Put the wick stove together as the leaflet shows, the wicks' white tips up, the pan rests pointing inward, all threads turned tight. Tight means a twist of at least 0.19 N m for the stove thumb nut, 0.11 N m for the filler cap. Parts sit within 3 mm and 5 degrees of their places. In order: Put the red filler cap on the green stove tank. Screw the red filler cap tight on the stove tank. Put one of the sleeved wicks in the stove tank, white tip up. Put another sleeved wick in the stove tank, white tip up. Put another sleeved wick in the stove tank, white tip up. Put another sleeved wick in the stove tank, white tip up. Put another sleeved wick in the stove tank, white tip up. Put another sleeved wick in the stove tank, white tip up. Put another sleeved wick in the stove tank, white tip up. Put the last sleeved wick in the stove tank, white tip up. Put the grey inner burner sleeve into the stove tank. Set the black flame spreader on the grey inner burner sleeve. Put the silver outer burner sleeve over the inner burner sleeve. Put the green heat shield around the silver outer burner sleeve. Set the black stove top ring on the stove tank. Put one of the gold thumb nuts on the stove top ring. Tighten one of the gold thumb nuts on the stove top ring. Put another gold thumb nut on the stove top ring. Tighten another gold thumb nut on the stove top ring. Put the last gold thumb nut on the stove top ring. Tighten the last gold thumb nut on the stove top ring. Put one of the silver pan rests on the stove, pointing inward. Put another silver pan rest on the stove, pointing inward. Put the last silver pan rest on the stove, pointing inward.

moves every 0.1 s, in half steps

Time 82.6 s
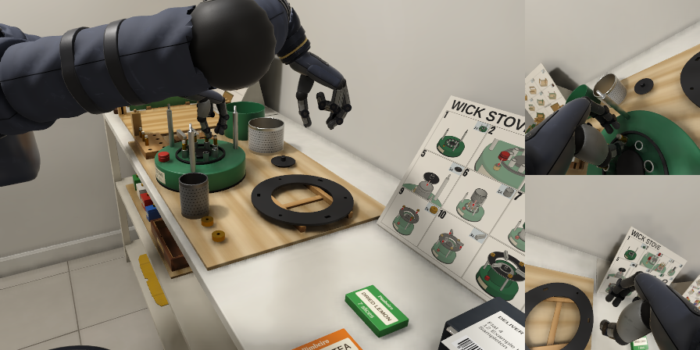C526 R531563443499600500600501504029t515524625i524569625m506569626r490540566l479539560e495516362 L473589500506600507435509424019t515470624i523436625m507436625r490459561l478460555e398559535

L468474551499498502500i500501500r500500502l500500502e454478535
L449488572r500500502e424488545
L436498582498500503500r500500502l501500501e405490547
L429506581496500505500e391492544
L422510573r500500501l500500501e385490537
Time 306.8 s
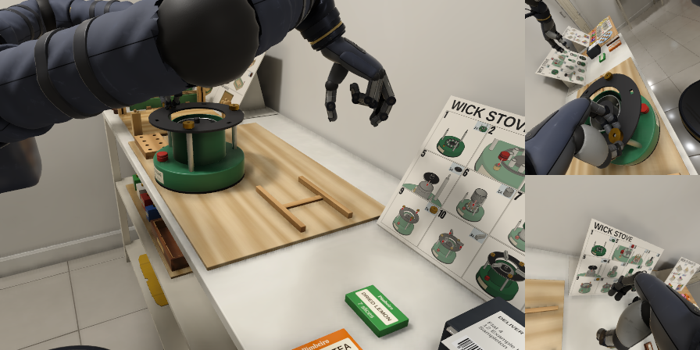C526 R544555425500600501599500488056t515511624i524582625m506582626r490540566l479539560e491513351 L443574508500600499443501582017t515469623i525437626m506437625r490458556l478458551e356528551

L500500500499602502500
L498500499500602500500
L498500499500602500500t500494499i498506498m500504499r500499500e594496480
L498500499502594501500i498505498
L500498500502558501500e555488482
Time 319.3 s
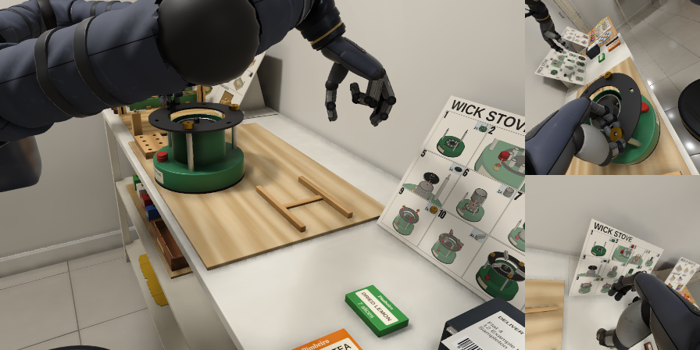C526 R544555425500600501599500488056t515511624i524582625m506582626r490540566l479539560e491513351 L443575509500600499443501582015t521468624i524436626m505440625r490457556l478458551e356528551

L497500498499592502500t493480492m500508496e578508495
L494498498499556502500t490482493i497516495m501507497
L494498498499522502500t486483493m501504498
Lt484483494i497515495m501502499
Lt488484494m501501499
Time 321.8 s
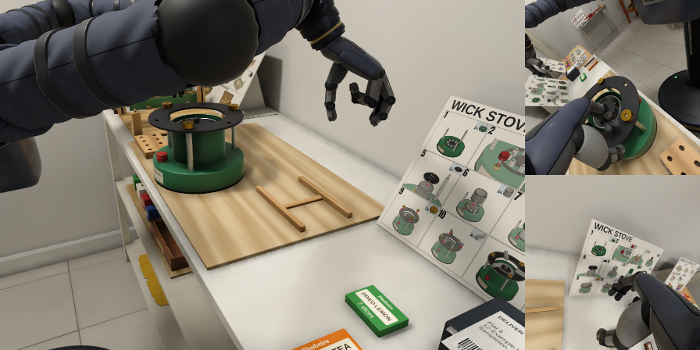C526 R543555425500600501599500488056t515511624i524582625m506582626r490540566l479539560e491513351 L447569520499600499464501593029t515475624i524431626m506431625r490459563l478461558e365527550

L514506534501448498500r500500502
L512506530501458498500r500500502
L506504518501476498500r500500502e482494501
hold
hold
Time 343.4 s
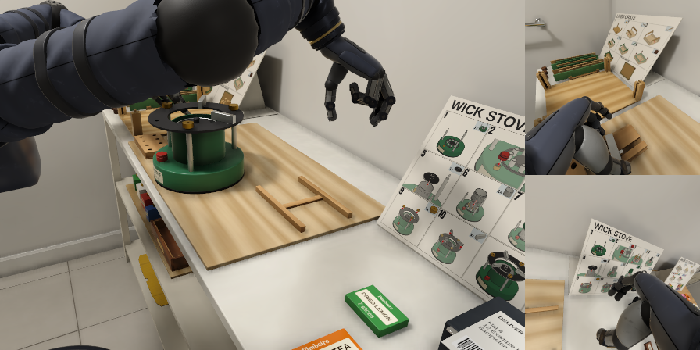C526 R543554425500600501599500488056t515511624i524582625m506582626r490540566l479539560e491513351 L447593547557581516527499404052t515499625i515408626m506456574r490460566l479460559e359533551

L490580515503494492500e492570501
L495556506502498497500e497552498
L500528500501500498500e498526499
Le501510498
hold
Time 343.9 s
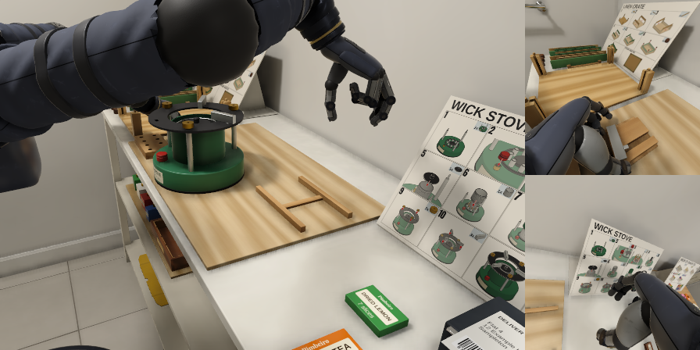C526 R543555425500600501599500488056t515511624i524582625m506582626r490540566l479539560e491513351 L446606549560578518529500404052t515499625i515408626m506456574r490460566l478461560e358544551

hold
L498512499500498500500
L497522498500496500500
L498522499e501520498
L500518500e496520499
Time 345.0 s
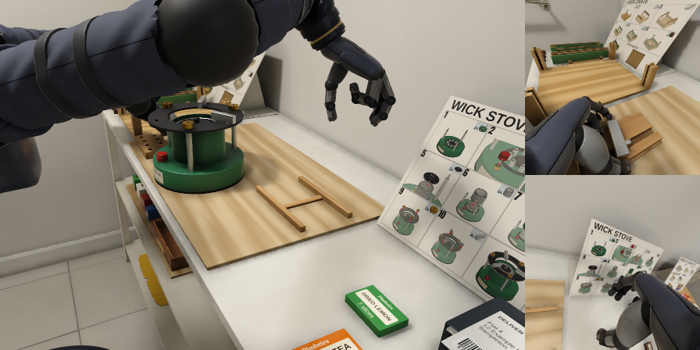C526 R543555425500600501599500488056t515511624i524582625m506582626r490540566l479539560e491513351 L445611549560578519531500405049t515497625i515410626m506456574r490460566l478461560e358549551

Lt500496500i500504500
Lt500496500i500504500
Lt500501500i500504500
Li500504500
Li500505500
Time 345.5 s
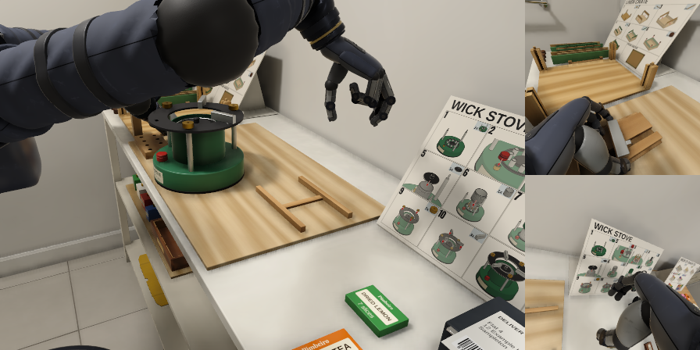C526 R543555425500600501599500488056t515511624i524582625m506582626r490540566l479539560e491513351 L445611549560578519531500405045t515496625i515416626m506456574r490460566l478461560e358549551

Li500505500
Lt500501500i500505500
Li500505500
Lt500496500l501500499
Lt501488500i501509499m500500497r500500498l501499498
Lt501481500i502514498r500500497l501500497
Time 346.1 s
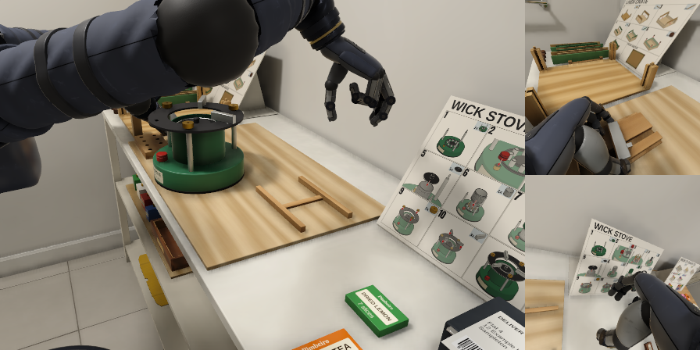C526 R543555425500600501599500488056t515511624i524582625m506582626r490540566l479539560e491513351 L445611549560578519531500405042t515496624i515421626m506456573r490460565l479461559e358549551

Lt501481499i502516497m500500497r500500497l501500497
L500494500t500480499i501518497m500500497r500500497
L500484500m500500497r500500497l501500497
L500478500t501481499m500500497r500500497e489500501
L500476500m500500497r500499497l500500498e487506500
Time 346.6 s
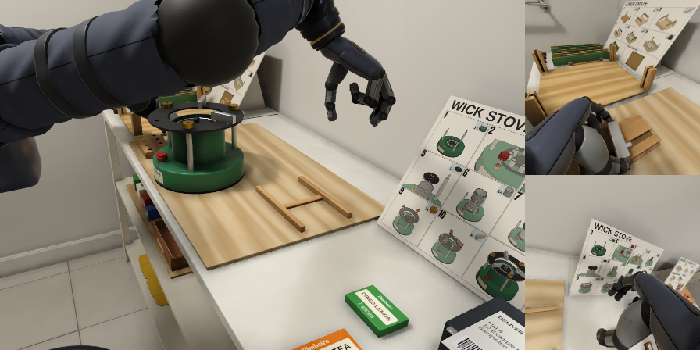C526 R543555425500600501599500488056t515511624i524582625m506582626r490540566l479539560e491513351 L445608549560578519531500405041t515494625i515421625m506456568r490460560l479461554e357549551

L498478499m500500497r500499497l500500498
L500478500
L500482500m500500497r500499498l500499498
L500490500
hold
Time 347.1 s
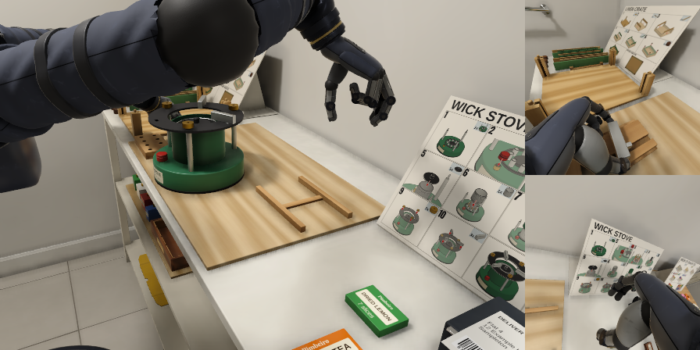C526 R543555425500600501599500488056t515511624i524582625m506582626r490540566l479539560e491513351 L445604549560578519531500405041t515494625i515421625m506456564r490459557l479460552e356548551

Lm500499499r500499499l500499499
hold
L500486500
L500460497499502502500
L501430488497508508500
L502406478496516515500e495452503
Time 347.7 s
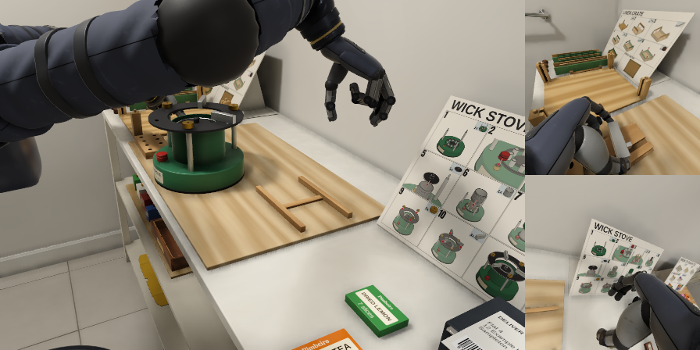C526 R543555425500600501599500488056t515511624i524582625m506582626r490540566l479539560e491513351 L445595548558580517529500404041t515494625i515421625m506455563r490458556l478459551e355545551

L503398464495524526500
L505404448495534539500
L508420435495542545500
L509438431497546549500
L508454428503546551500
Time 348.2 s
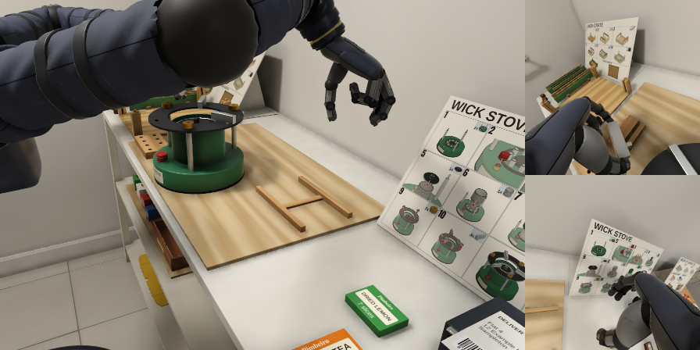C526 R543555425500600501599500488056t515511624i524582625m506582626r490540566l479539560e491513351 L446573533529596499496500400041t515494625i515421625m506455563r490458556l478459551e362531551

L510464426507546549500e573438481
L511472425511546547500e573418471
L509480423514546547500e576408458
L508486422518546545500e577404444
L506490424522546543500e577402428
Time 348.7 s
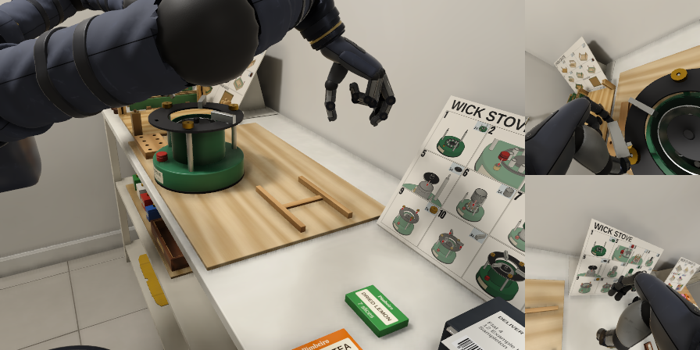C526 R543555425500600501599500488056t515511624i524582625m506582626r490540566l479539560e491513351 L446566512484598508453500412041t515494625i515421625m506455563r490458556l478459551e383509541

L505498422526546541500e576404412
L505502422530544539500t500481499r499499500l500499500e578420401
L503508421534544534500e578434391
L502514420537546531500e576456390
L500522429533540526500e571484403
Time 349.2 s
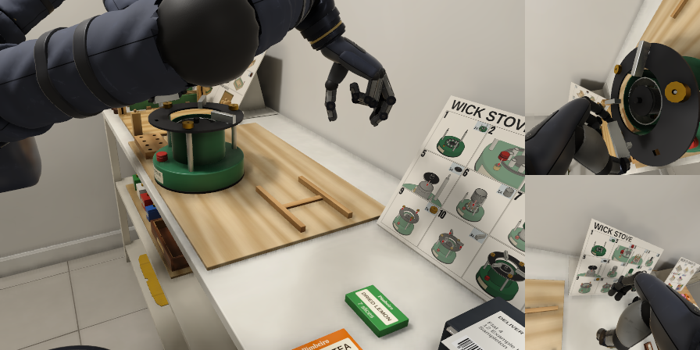C526 R543555425500600501599500488056t515511624i524582625m506582626r490540566l479539560e491513351 L447567492463580548420499440041t515494625i515421625m506455563r490457556l478458551e405489514

L499528443526532518500
L500524464517522511500
L498512486
hold
hold
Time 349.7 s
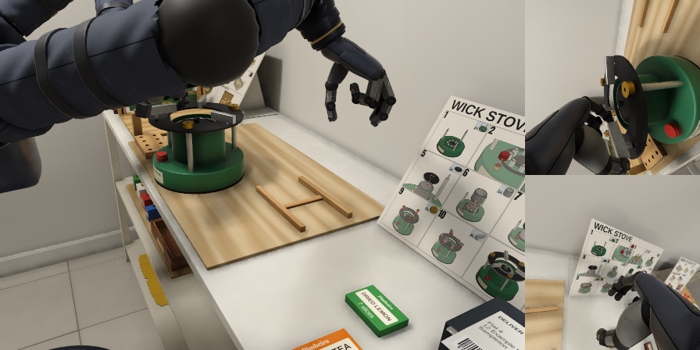C526 R543555425500600501599500488056t515511624i524582625m506582626r490540566l479539560e491513351 L447571485465568564411499454041t515494625i515421625m506455563r490457556l478458551e414490502

L500500500500500500500
hold
L500502500503500502500
L500506500
L500508500503498502500
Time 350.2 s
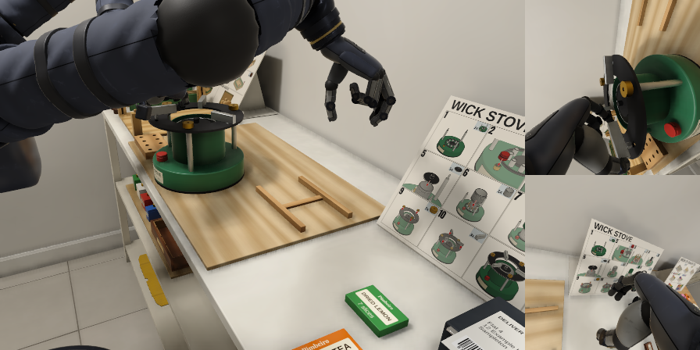C526 R543555425500600501599500488056t515511624i524582625m506582626r490540566l479539560e491513351 L447571485464567565411498454041t515494625i515421625m506455563r490457556l478458551e415491501

L500508500
L500508500500500500500
L500506500
hold
hold
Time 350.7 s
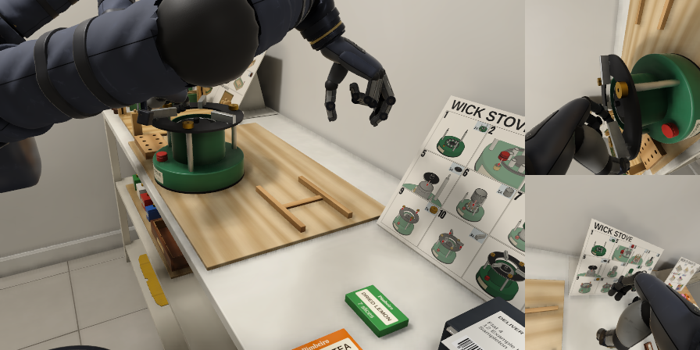C526 R543555425500600501599500488056t515511624i524582625m506582626r490540566l479539560e491513351 L447573485464566566412498453041t514494625i515421625m506455563r490457556l478458551e416492501

hold
L500506500
L500512500
L500510500
hold
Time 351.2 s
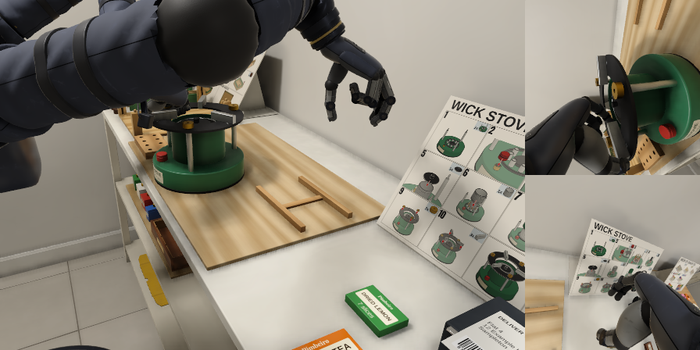C526 R543555425500600501599500488056t515511624i524582625m506582626r490540566l479539560e491513351 L447575485464566566412498453041t514494625i514421625m506455563r490457556l478458551e417493501

hold
L499500502t500491500i501509499
L497500500t500501500i500501500
L497498500t500502500i500499500
L498498499t500502500i500497500
L498498499t500503500i500496500
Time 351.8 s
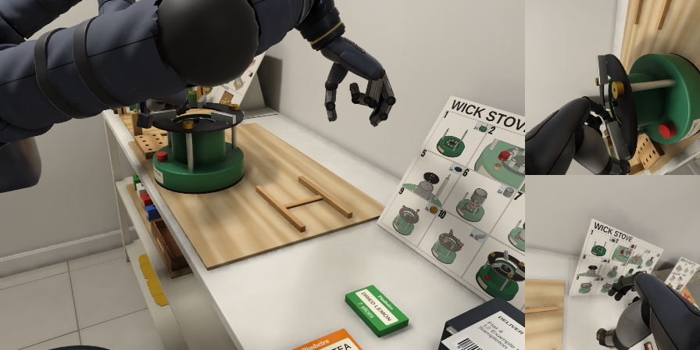C526 R543555425500600501599500488056t515511624i524582625m506582626r490540566l479539560e491513351 L447575485464566566412498453046t514497624i514418625m506455563r490457556l478458551e417493501

L497498498t500507500i500488500m500501503r500501502l500501501
L497494500t500508500i500486500m500501506r500500504l501503503
L497490500t501504500i501490500m500500506r500501503l500501504
L499476502t501499500m500500506r501503504l501501503
L497462508497500498500m500500505r500502504l500499504
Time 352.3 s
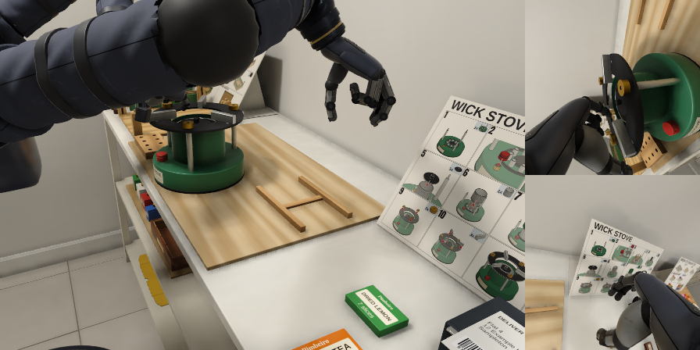C526 R543555425500600501599500488056t515511624i524582625m506582626r490540566l479539560e491513351 L446571485464567565412498453058t515503625i515404625m506456571r490460561l478460555e415491501

L488458534488500493500m500500504r500501504l501501504
L477462565479500488500l501501504
L467470594470500484500r500500502e374490622
L462478607464500482500m500500501r500500502e345512633
L459484610462500480500e326540625
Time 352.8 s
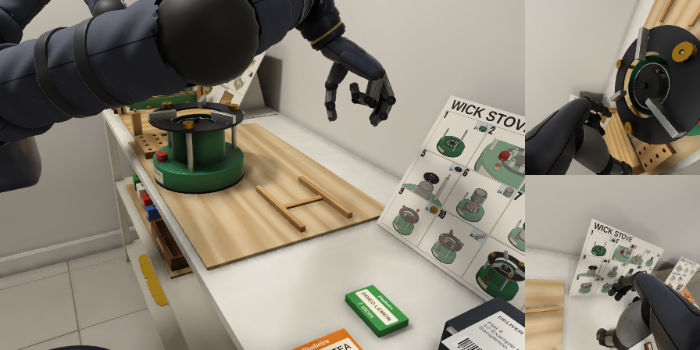C526 R543555425500600501599500488056t515511624i524582625m506582626r490540566l479539560e491513351 L439563506475585546411498454058t515503625i515404625m506456574r490460566l479461560e387489527

L460488609463498479500
L462490610463498479500
L461490612465500480500
L461492612465500480500
L462496607465498480500
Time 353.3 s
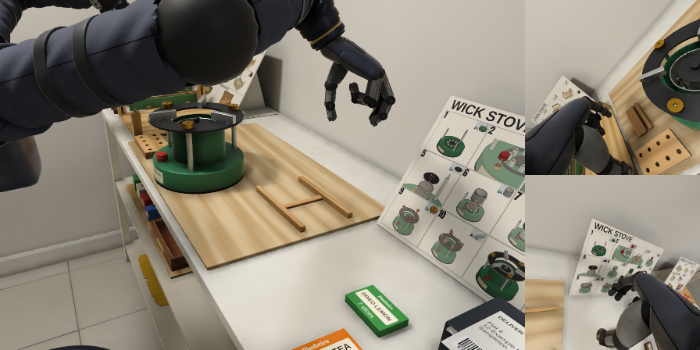C526 R543555425500600501599500488056t515511624i524582625m506582626r490540566l479539560e491513351 L429561534493599513411500454058t515503625i515404625m506456574r490460566l479461560e339514546

L469498585471498485500
L479500560480500490500
L492500529
L498498509498500499500
hold
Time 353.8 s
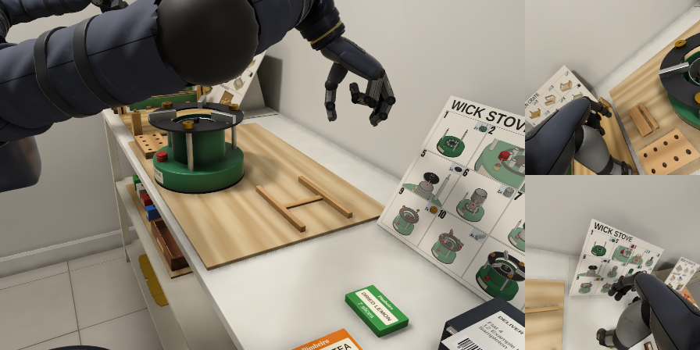C526 R543555425500600501599500488056t515511624i524582625m506582626r490540566l479539560e491513351 L425561545500600500411500454058t515503625i515404625m506456574r490460566l479461560e325526545

hold
hold
hold
hold
hold
